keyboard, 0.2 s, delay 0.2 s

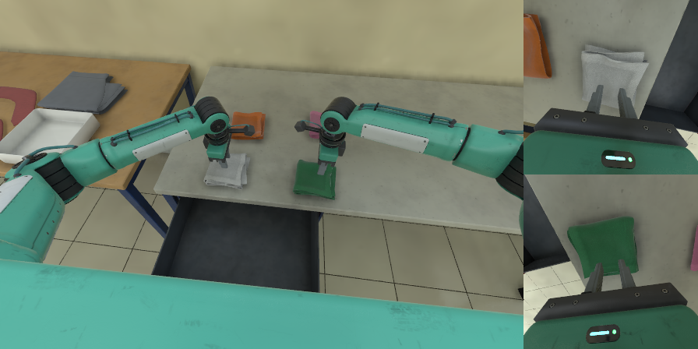R 193 596 456, 1 100 -1, 20 0 98, 29. L -120 597 484, 3 99 11, -13 11 -98, 29. Base. Head 6 54. Camera 1471, 0 81 58, 100 0 0

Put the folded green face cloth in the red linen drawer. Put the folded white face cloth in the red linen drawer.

R> a1 f5 w2 L> d1 f4 w7 k2
